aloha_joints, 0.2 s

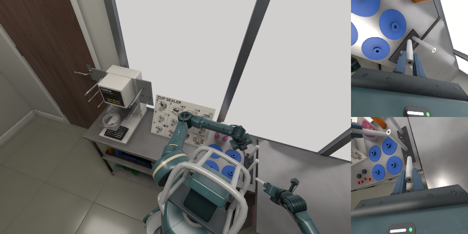R joints 93 48 -89 118 -97 57 40, 464 -69 175, 34 49 -80, 59 -78 -23, 16. L joints 80 46 -70 111 68 -86 -46, 517 164 173, 44 -12 -89, 85 -27 45, 16. Torso joints 344. Base. Camera -121 -74 1077, 35 54 -76, 86 -51 3
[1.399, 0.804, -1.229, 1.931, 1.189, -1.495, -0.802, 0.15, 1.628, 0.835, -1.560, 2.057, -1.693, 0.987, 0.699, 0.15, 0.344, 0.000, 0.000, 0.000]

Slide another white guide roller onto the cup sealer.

[1.400, 0.808, -1.227, 1.938, 1.189, -1.495, -0.800, 0.00, 1.631, 0.835, -1.559, 2.062, -1.695, 0.989, 0.705, 0.00, 0.344, -0.005, 0.002, 0.007]
